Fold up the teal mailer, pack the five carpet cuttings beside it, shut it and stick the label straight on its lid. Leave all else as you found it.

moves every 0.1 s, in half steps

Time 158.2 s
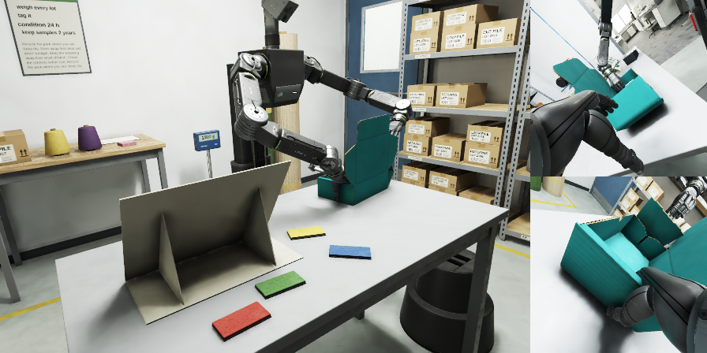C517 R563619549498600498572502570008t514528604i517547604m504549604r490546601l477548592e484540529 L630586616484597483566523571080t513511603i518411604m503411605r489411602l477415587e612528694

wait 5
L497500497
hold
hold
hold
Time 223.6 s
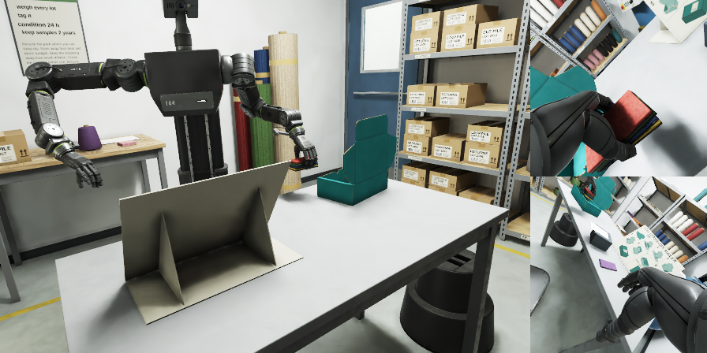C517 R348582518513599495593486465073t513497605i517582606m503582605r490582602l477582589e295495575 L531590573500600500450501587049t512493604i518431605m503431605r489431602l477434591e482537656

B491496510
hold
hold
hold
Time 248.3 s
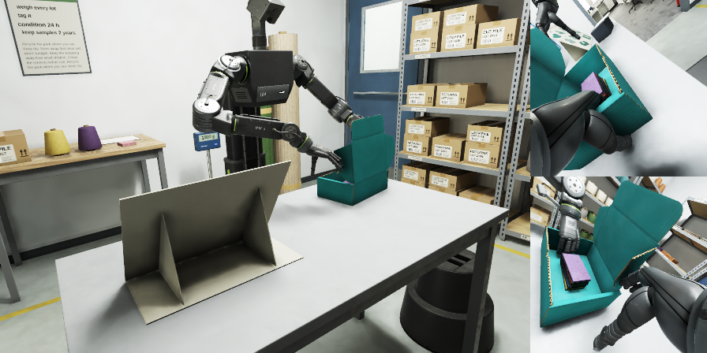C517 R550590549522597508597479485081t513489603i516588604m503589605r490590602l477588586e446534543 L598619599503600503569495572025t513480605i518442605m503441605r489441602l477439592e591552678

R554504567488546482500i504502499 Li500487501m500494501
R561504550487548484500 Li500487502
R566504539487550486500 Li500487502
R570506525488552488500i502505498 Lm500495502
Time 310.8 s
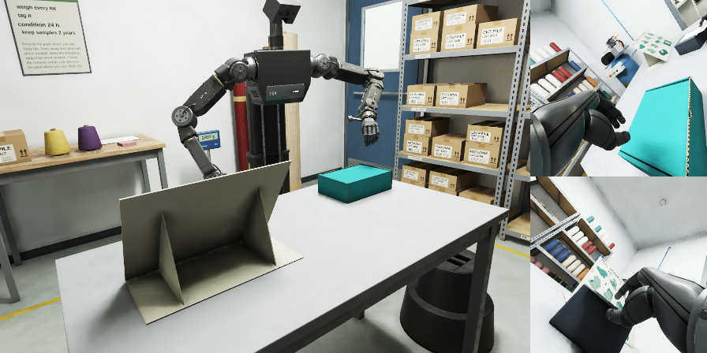C517 R459603538528547416515412456008t513526604i513556605m505537562r492534556l482533550e410544615 L601578598493593463518538591013t513473604i517448605m504448605r489447602l477446592e636516698

Rt500504500i500496500
Rt500504500
Rt500504500i500496500
Rt500504500i500496500
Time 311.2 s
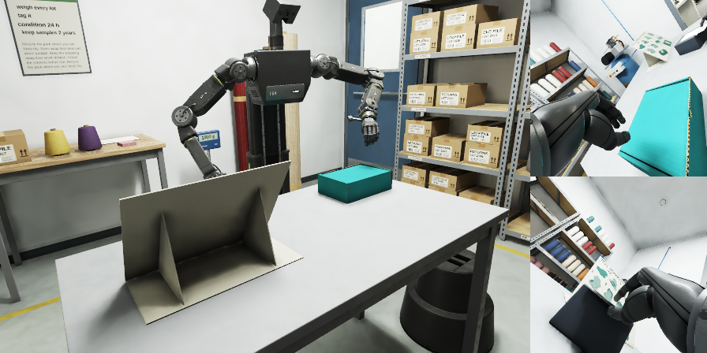C517 R459603538528547416515412456002t513530605i513552605m505537562r492534556l482533550e410544615 L601578598493593463518538591013t513473604i517448605m504448605r489447602l477446592e636516698

Rt500504500i500496500
Rt499504500i500496500
Rt499504500i500496500
Rt500504500i501496500
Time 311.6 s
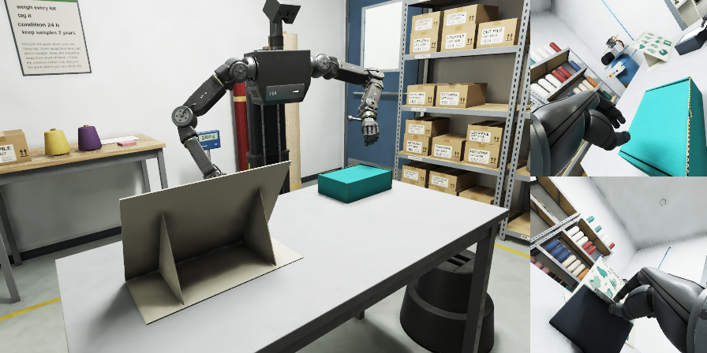C517 R459603538528547416515412456000t512534605i513548605m505537562r492534556l482533550e410544615 L601578598493593463518538591013t513473604i517448605m504448605r489447602l477446592e636516698

Ri500495500
Rt501507497i501493497r500500499l500500499
Rt502515493i503485493m500500497r500500497l500500498
Rt503522489i504479488
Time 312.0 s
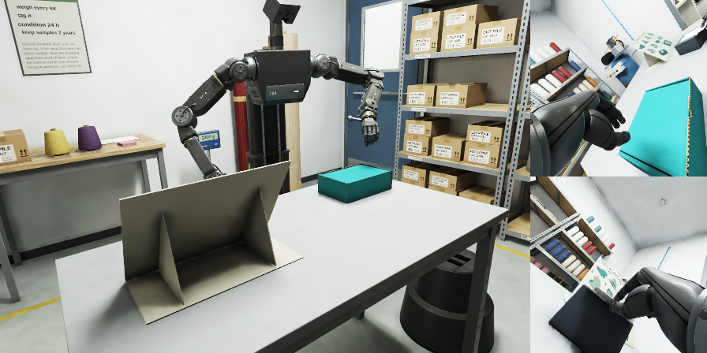C517 R459603538528547416515412456000t513537604i514547605m505537561r492534554l482533549e410544615 L601578598493593463518538591013t513473604i517448605m504448605r489447602l477446592e636516698

Rt503520490i504479489l501500498
Rm500500497r500500498l501501498
Rt502519491i503480490r500500498
Rm500500497r500500498l500500498
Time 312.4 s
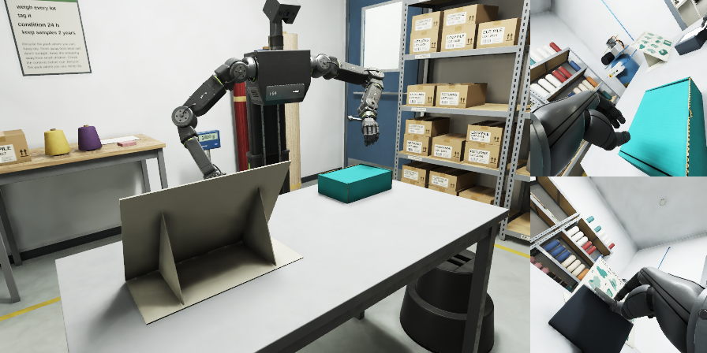C517 R459603538528547416515412456000t513538604i514546605m505537557r492534552l482534547e410544615 L601578598493593463518538591013t513473604i517448605m504448605r489447602l477446592e636516698

Rm500500497r500500498l500500498
Rr500500498
hold
R499494502m500500498r500501498l500501498
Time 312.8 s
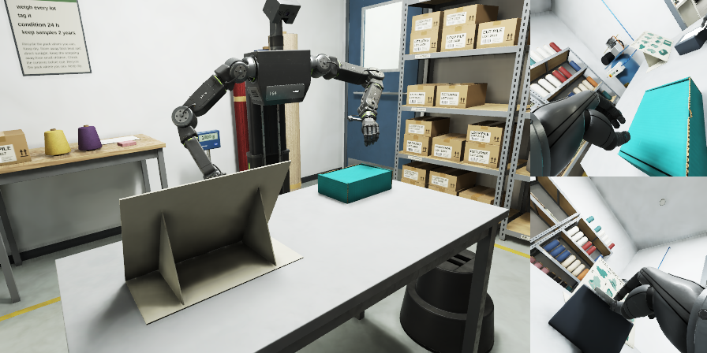C517 R459603538528547416515412456000t513538604i514546605m505537555r492533550l482534545e410544615 L601578598493593463518538591013t513473604i517448605m504448605r489447602l477446592e636516698

R500482500
R502468496
R502458494
R502448494m500501499r500501499l500501499
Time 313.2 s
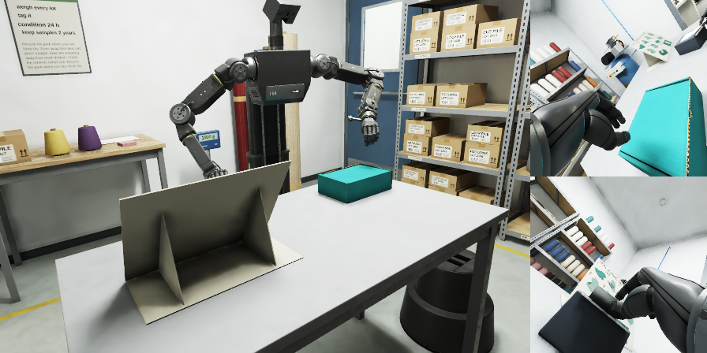C517 R459599537528547416515412455000t513538603i514546605m505537553r492534548l482535543e408541614 L601578598493593463519538591013t513473604i517448605m504448605r489447602l477446592e636516698

R503440493
R504430491e472444479
R505420487
R505412487
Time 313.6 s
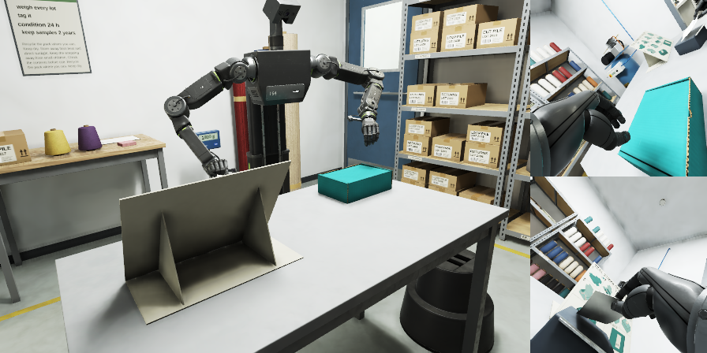C517 R460588535528547416515412455000t512539603i514545605m505538553r492535547l482536543e404534612 L601578598493593463519538591013t513473604i517448605m504448605r489447602l477446592e636516698

R505408487
R504422491
R502448494
Rt504517492r499501499
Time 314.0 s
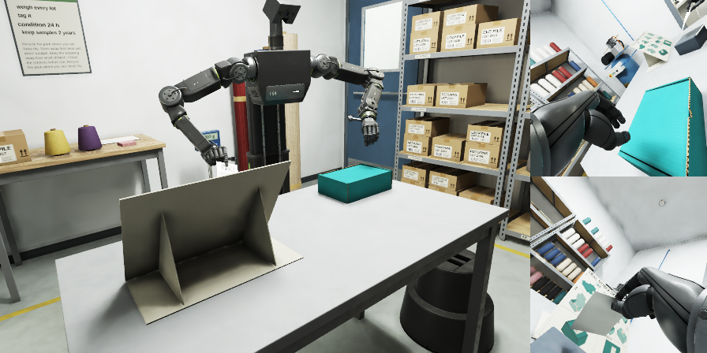C517 R460576533528547416515412455000t512539603i514545605m505538553r492535547l482536543e401523608 L601578598493593463518538591013t513473604i517448605m504448605r489447602l477446592e636516698

hold
R500496500
hold
hold
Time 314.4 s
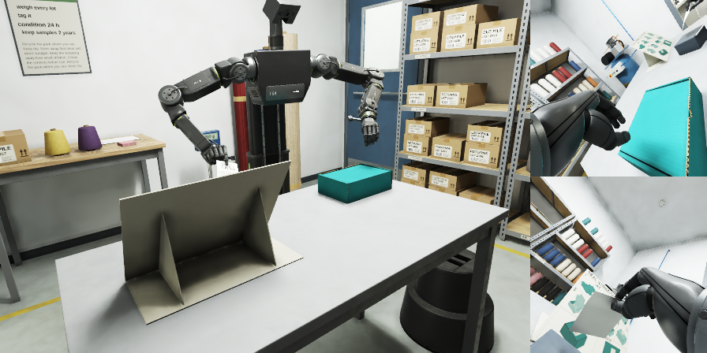C517 R460576533528547416515412456000t512539603i514545605m505538553r491536547l481536543e400523608 L601578598493593463519538591013t513473604i517448605m504448605r489447602l477446592e636516698

hold
R535498519502498496500 L500500496503502499500
R570498534501496494500 L498502488503506499500
R600498547502494490500 L498502484503508499500
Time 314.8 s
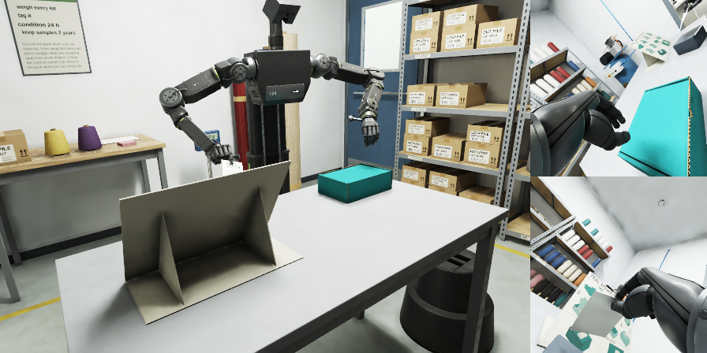C517 R466576536530547417514412455000t512539603i514545605m505538553r491536547l481536543e401525609 L601578597492593464520537591013t513473604i517448605m504448605r489447602l477446592e636516697

R613496552502494490500t505517492 L498502484503508499500
R616494554502494490500 L499502482505508498500
R618494555502494490500 L496504483505508498500
R618496555502492490500 L497504481505508498500
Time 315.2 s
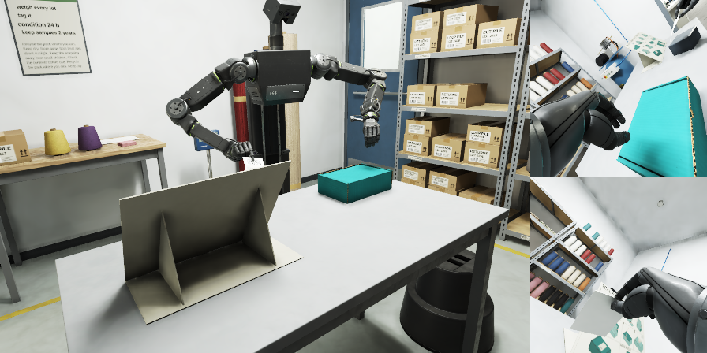C517 R485576544534546418510412454000t512539603i514545605m505538553r491536547l481536543e406536612 L601579594492594467524534591013t513473604i517448605m504448605r489447602l477446592e637517693

R618496555502492490500 L499504482505508498500
R616498554502492490500e560578517 L497502481505510498500
R617496552502492490500e567576516 L499502482505508498500
R615498551502492490500e572574515 L497502481505508498500
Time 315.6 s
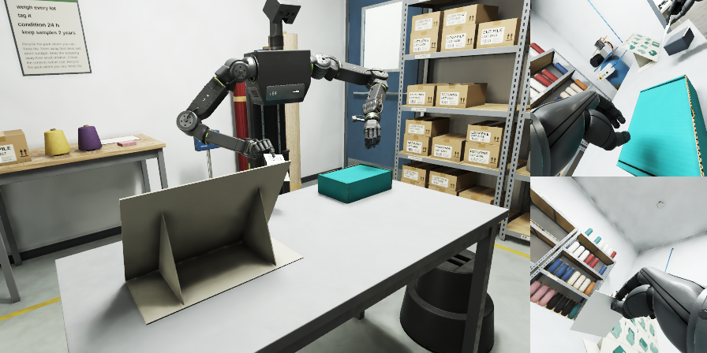C517 R504575552539545420507412454000t512539603i514545605m505538553r491536547l481536543e415549616 L601579591491595470529531590013t513473604i517448605m504448605r489447602l477446592e638517689

R615498551502492490500e577572518 L497502481505508498500
R614500549502494490500e584568518 L497502481504508500500
R614500549502494490500 L496502483504508500500
R613502546502494490500 L498502484503508497500
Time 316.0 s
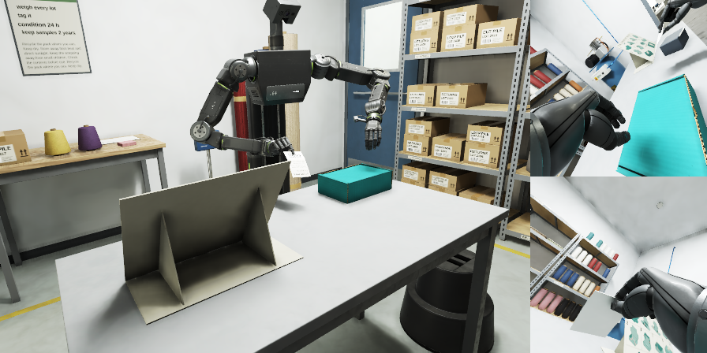C517 R522576559544544422504412453000t512539603i514545605m505538553r491536547l481536543e427560619 L601580588490596473533529590013t513473604i517448605m504448605r489447602l477446592e638517685

R613502546502492490500 L496502483503508497500
R611502545502492490500 L496502483503508497500
R609502544502492490500 L496502483505508498500
R610504543501494492500 L496502483505508498500
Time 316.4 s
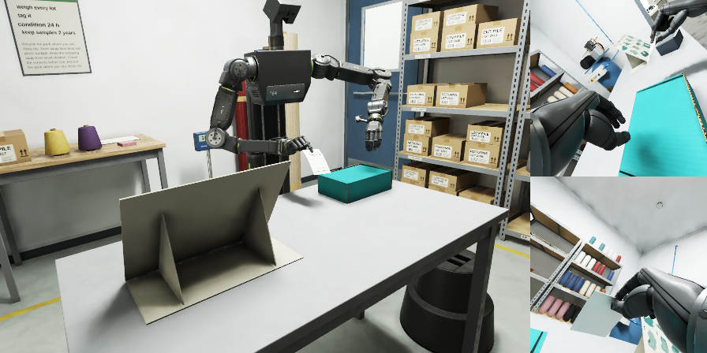C517 R540576566549542424501412452000t512539603i514545605m505538553r491536547l481536543e442568622 L600581585490597476538526589013t513473604i517448605m504448605r489447602l477446592e639516680

R608504542501494492500t506517492 L497502481505508498500
R608504542501494492500 L497502481504508500500
R608504542502492490500 L496502483503508499500
R608504542502492490500 L496502483505508498500
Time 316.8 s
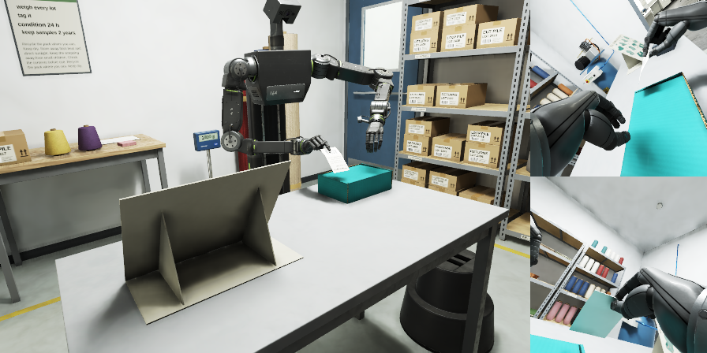C517 R558577572553540425498412452000t513538603i514545605m505538553r491536547l481536543e458573624 L600581582490597478542524588013t513473604i517448605m504448605r489447602l477446592e639516676

R606504541504494491500 L496502483
R597506537503494493500 L496502485505506498500
R586514532503494493500 L495502487503506499500
R560526523 L496500490
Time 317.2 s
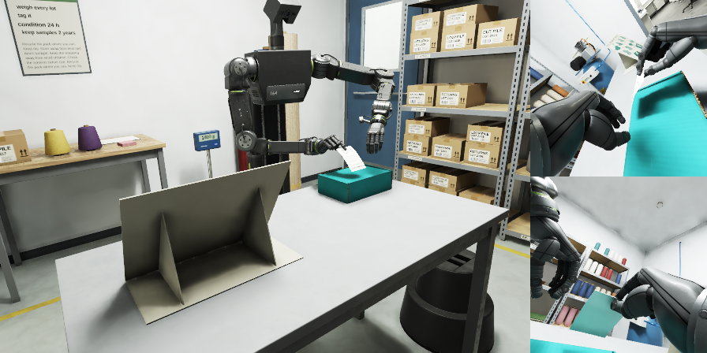C517 R574579577557538427495413451000t513538603i514545605m505538553r491536547l481536543e474573626 L600582580490598481545521587013t513473604i517448605m504448605r489447602l477446592e638516673

R533538514
R510532507
L497498501
hold
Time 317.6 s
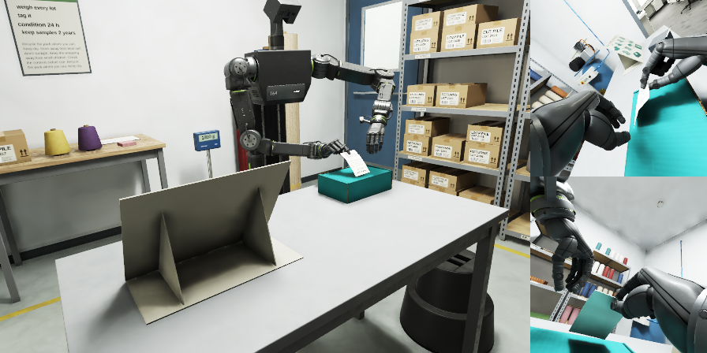C517 R577583578558538428495413450000t513538603i514545605m505538553r491536547l481536543e478573626 L600582579490598481545521586013t513473604i517448605m504448605r489447602l477446592e638517671

hold
hold
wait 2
L496498500
L494498499
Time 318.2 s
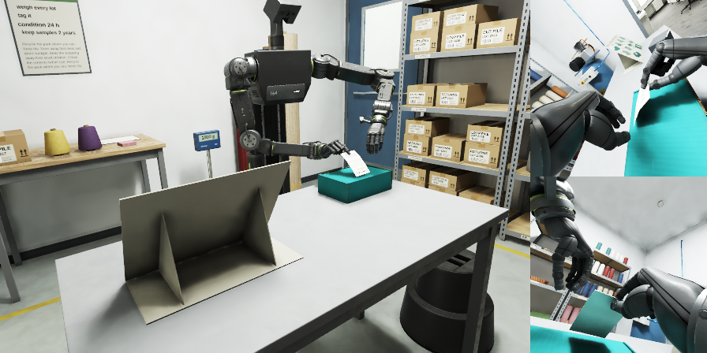C517 R577584578558538428495413450000t513538603i514545605m505538553r491536547l481536543e478573626 L600582579490598481545521587013t513473604i517448605m504448605r489447602l477446592e638517672

hold
hold
L495498502
hold
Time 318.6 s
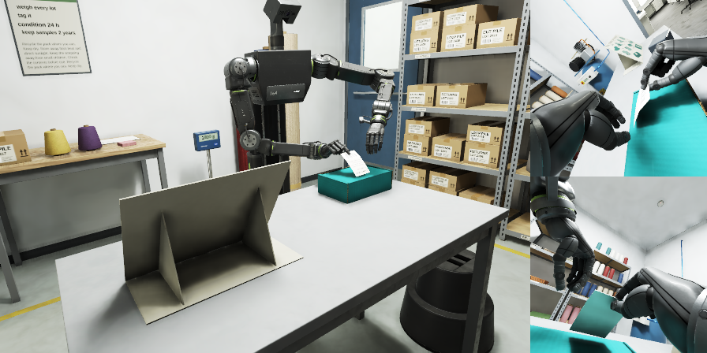C517 R577584578558538428495413450000t513538603i514545605m505538553r491536547l481536543e478573626 L600582579490598481545521587013t513473604i517448605m504448605r489447602l477446592e638517671

hold
L497498501
R496500500
R494510504
R492520508
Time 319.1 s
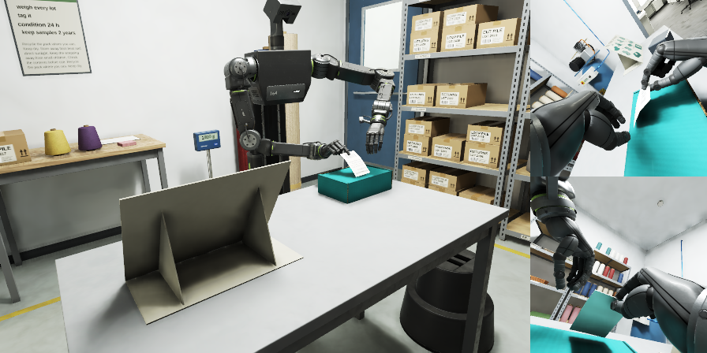C517 R577585578558538428495413450000t513538603i514545605m505538553r491536547l481536543e478573626 L600582579490598481545521587013t513473604i517448605m504448605r489447602l477446592e638517671

R490528513
R488532517
R486534518
R487534516t507517492i504480490
